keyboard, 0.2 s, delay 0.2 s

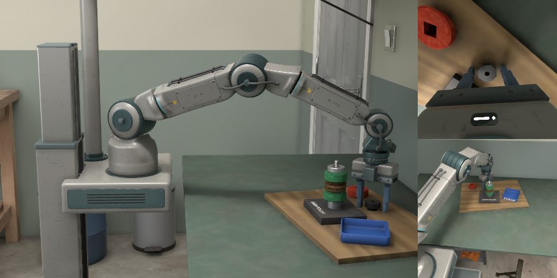R 440 522 1551, 1 100 1, 81 0 -59, 60. Base. Camera 549, 0 22 98, 100 0 0

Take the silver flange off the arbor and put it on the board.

> a5 r35 s2 e6 z3
